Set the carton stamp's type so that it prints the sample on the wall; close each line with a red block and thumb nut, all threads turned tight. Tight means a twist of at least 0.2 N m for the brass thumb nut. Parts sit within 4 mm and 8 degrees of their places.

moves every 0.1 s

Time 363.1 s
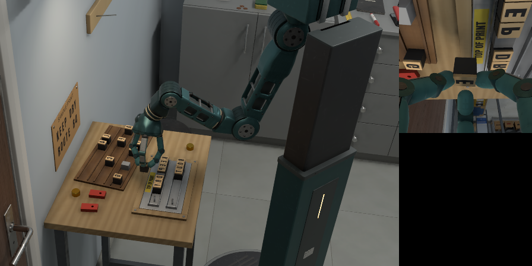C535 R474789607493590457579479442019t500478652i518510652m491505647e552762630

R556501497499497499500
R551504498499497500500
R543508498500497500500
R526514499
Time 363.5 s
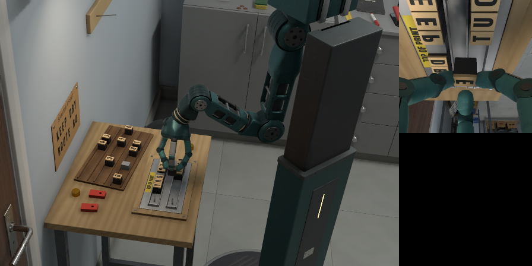C535 R496791606494590457581479445019t500478652i518510652m491505647e571765633

R509518499
R500514500
R499506500
Ri491494496
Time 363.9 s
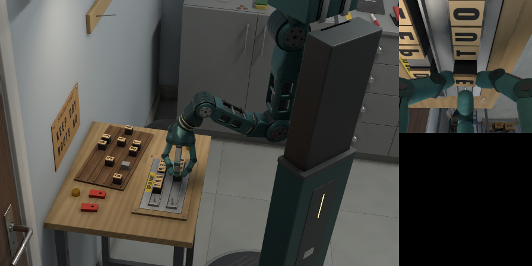C535 R498796605495590457581479446019t500478652i518510652m491505647e576765634

hold
hold
R500504502
R499509503500499500500
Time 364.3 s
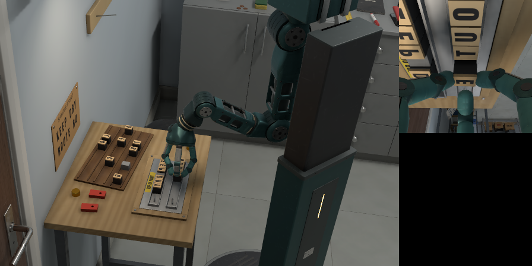C535 R498796606495590457581479446019t500478652i518511652m491505647e576765634

R500510504
R500508503t500506497i493495497
Rt500502499i498498499
Rt500499500i501500500m499500500
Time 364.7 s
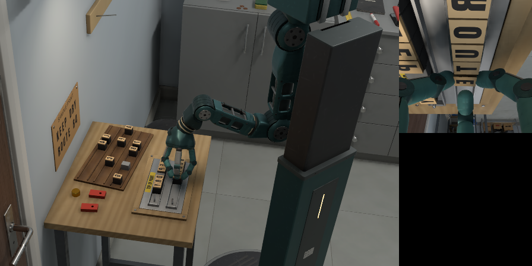C535 R498800607495590457582478447019t500478652i518511652m491505647e577765634

Rt500499500i501501500m499501500
Rt500498500i501501500m498501500
Rt500497500i502501500m497502501
Rt500496500i503502500m496502501
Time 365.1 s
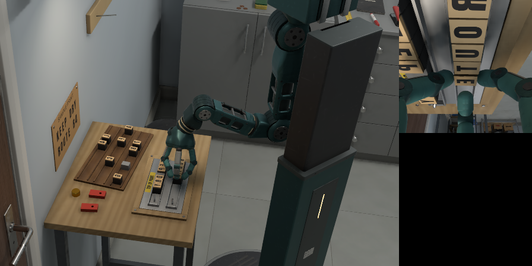C535 R498800607495590457582479447023t500476652i521512652m490506647e577765634

Ri503502499
Rt500499500
Ri501501500m494504502
Rm492505503
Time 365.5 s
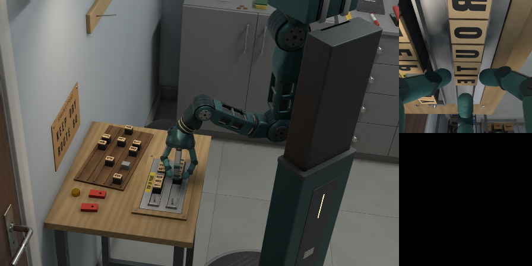C535 R498800607495590457582479447030t500473652i523513651m487508648e577765634

Rt500499500m491505503
hold
Rm496502501
hold
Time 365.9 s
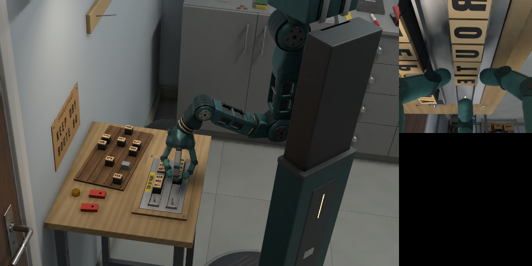C535 R498800607495590457582479447038t500472652i524514652m477513652e577765634

R500499500m498501501
R500490501
R496481502
R480482506500502500500
